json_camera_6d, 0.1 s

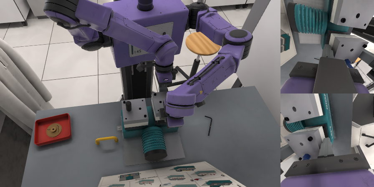R 93 3 806, 4 77 63, -10 -63 77, 0. L 108 97 736, -2 34 94, -11 -93 34, 0. Base. Camera 807, -1 -58 -81
{"right": {"position": [0.093, 0.003, 0.806], "rotation": [-0.994, 0.099, -0.055, -0.105, -0.625, 0.773], "gripper": 0.000}, "left": {"position": [0.108, 0.097, 0.736], "rotation": [-0.993, 0.100, -0.060, -0.114, -0.935, 0.337], "gripper": 0.000}, "base": [0.000, 0.000, 0.000]}

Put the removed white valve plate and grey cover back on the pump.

{"right": {"position": [0.095, 0.019, 0.811], "rotation": [-0.994, 0.092, -0.054, -0.099, -0.590, 0.801], "gripper": 0.000}, "left": {"position": [0.105, 0.099, 0.756], "rotation": [-0.994, 0.090, -0.054, -0.102, -0.948, 0.300], "gripper": 0.000}, "base": [0.000, 0.000, 0.000]}
